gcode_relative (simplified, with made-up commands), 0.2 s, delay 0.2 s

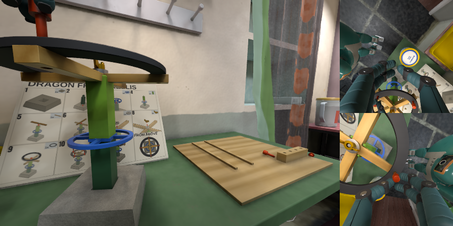R 369 -40 327, -10 -3 -99, -99 -2 10, 3, tips 0 -12 145, 12 13 146, -12 3 143. L 387 154 373, 0 0 -100, 96 28 0, 3, tips 0 11 145, 12 -9 146, -12 -9 146. Base. Head -40 6. Camera 178 -59 229, 76 -64 -10, -64 -76 0

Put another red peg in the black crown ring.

T1 G91 G1 X-0.1 Y0.3 Z-4.8 A-0.2 B-1.1 C0.0 S0.0
